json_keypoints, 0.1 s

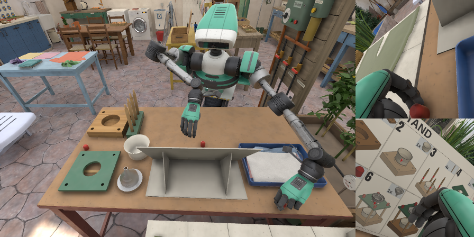R 604 52 148, 21 4 -98, 96 17 21, 23, tips 15 28 125, 21 66 125, 4 66 125, -13 66 122, -28 68 110. L 712 459 21, 17 6 -98, -80 59 -10, 18, tips 15 -29 124, 24 -61 125, 6 -62 125, -10 -40 60, -21 -39 54. Base. Camera 1134 235 696, -69 -34 -63, -42 91 -3
{"right": {"points": [579.1, 47.4, 265.6, 583.1, 48.2, 143.7, 624.4, 55.3, 152.7], "thumb": [15.4, 27.9, 124.6], "index": [21.0, 65.7, 125.1], "middle": [4.2, 65.7, 125.4], "ring": [-12.9, 65.6, 121.8], "little": [-27.8, 67.7, 109.6]}, "left": {"points": [692.6, 452.2, 139.4, 697.3, 470.5, 19.4, 727.5, 448.3, 23.2], "thumb": [15.3, -28.6, 124.5], "index": [23.8, -60.7, 125.4], "middle": [6.4, -61.8, 125.2], "ring": [-9.6, -39.8, 59.6], "little": [-21.0, -39.3, 53.9]}, "base": [0.0, 0.0, 0.000]}

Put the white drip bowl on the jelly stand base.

{"right": {"points": [579.4, 47.6, 266.1, 583.4, 48.3, 144.3, 624.7, 55.4, 153.2], "thumb": [15.4, 27.5, 124.7], "index": [20.9, 65.8, 125.1], "middle": [4.2, 66.2, 125.6], "ring": [-12.8, 64.8, 121.8], "little": [-27.7, 67.8, 109.5]}, "left": {"points": [692.9, 452.3, 140.9, 703.6, 466.2, 21.6, 721.8, 452.8, 23.9], "thumb": [16.3, -44.6, 119.5], "index": [22.8, -52.7, 122.4], "middle": [5.4, -52.8, 122.2], "ring": [-9.7, -40.9, 57.3], "little": [-20.7, -39.6, 52.4]}, "base": [-0.1, 0.1, 0.000]}
